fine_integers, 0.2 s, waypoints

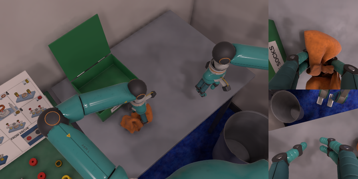R 453 -132 151, 0 2 -100, -32 95 2, 30, tips 0 -24 146, 12 23 147, -12 23 147. L 447 157 43, 4 1 -100, -94 -33 -4, 12, tips 0 32 144, 12 3 144, -12 3 144. Base. Camera 4 190 1042, 49 -3 -87, -17 -98 -6
45312,-13241,15068,-5079,30982,296,3029,0,-2403,14571,1151,2339,14653,-1151,2332,14661,44662,15750,4319,-25341,18069,-352,1183,0,3172,14425,1151,306,14375,-1152,250,14422,0,0,0

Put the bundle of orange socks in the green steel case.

45294,-13248,15064,-5163,30844,157,2996,0,-2368,14569,1151,2457,14671,-1151,2444,14649,45129,16015,11381,-25405,18066,-290,0,0,2351,14348,1151,806,14275,-1151,754,14305,-50,-4,-1
